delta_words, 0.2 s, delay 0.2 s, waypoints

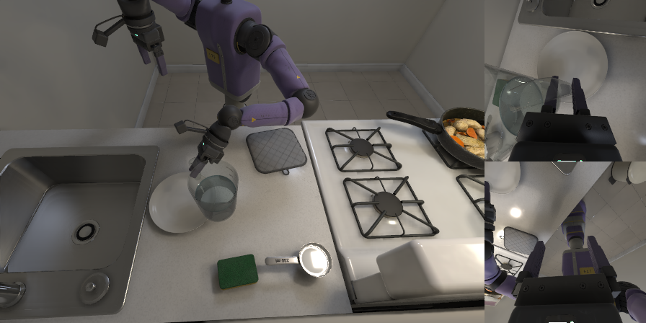R -230 329 553, 0 100 0, -74 0 68, 68. L -125 511 334, -57 67 -48, -26 41 87, 21. Camera 623, 1 81 58, 100 -2 0

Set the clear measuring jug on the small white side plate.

R right 0 tipaway 0 L left 50 up 1 away 27 tipnear 1 cw 14 tipright 1 close 6
